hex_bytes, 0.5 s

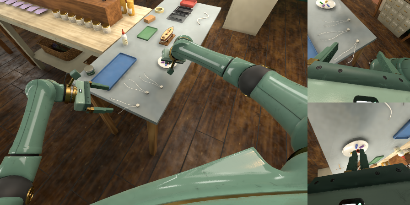R 79 507 609, -17 81 56, -98 -20 -1, 9. L -191 471 338, 80 55 25, 30 1 -95, 110. Camera 587, 0 83 56, 100 0 0

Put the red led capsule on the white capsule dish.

6A96669EF78958D46DFFF800800800800800800000
